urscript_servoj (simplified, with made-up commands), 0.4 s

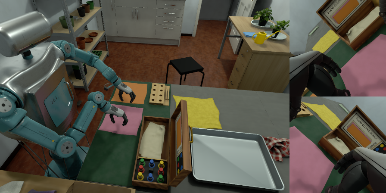R joints 38 -1 -65 101 -6 -100 64, 419 60 94, 0 0 -100, 100 1 0, 46, tips 15 16 125, 21 77 125, 4 77 126. L joints 18 53 -34 128 22 -74 52, 425 258 95, 0 0 -100, -100 0 0, 46, tips 15 -17 124, 21 -77 126, 4 -77 125. Torso joints 308. Base. Camera 668 -634 927, -10 75 -66, 99 13 0
right: servoj([0.6694, -0.0229, -1.1366, 1.7622, -0.0992, -1.7383, 1.1129])
right: rq_move(133)
right: set_thumb([0.015, 0.016, 0.125])
right: set_index([0.021, 0.077, 0.125])
right: set_middle([0.004, 0.077, 0.126])
left: servoj([0.3147, 0.9263, -0.5887, 2.2367, 0.3756, -1.2978, 0.9033])
left: rq_move(134)
left: set_thumb([0.015, -0.017, 0.124])
left: set_index([0.021, -0.077, 0.126])
left: set_middle([0.004, -0.077, 0.125])
set_torso([0.308])
set_base([0.000, 0.000, 0.0000])

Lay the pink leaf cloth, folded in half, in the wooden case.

right: servoj([0.7101, -0.0283, -1.2202, 1.7343, -0.0633, -1.7366, 1.2040])
right: set_middle([0.004, 0.076, 0.126])
left: servoj([0.2622, 0.9904, -0.5829, 2.2476, 0.3722, -1.2335, 0.9353])
left: rq_move(133)
left: set_thumb([0.015, -0.016, 0.124])
left: set_index([0.021, -0.078, 0.126])
left: set_middle([0.004, -0.078, 0.125])
set_torso([0.307])
set_base([0.000, 0.000, -0.0004])
